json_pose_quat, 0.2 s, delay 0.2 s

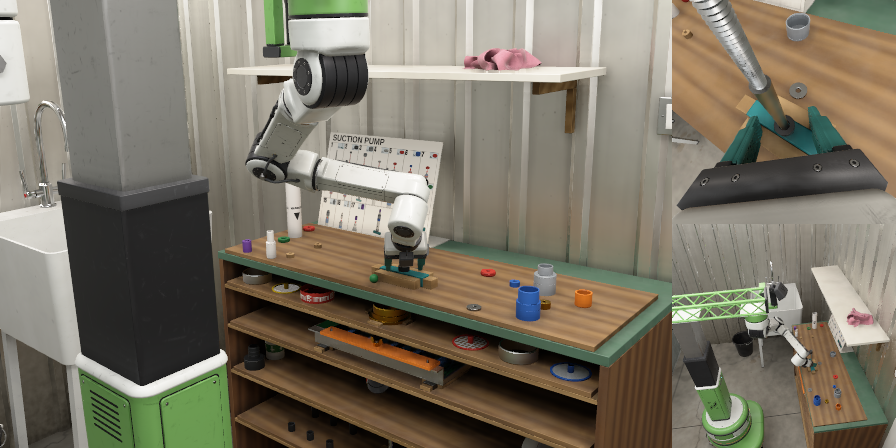R 690 114 56, 55 47 -70, 65 -76 0, 66. Base. Camera -636 -907 607, 70 66 -26, 68 -74 -3
{"arm": {"position": [0.690, 0.114, 0.056], "rotation": [0.135, -0.863, -0.321, -0.366], "gripper": 0.066}, "base": [0.000, 0.000, 0.000]}

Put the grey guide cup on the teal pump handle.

{"arm": {"position": [0.667, 0.077, 0.104], "rotation": [0.131, -0.866, -0.313, -0.367]}}
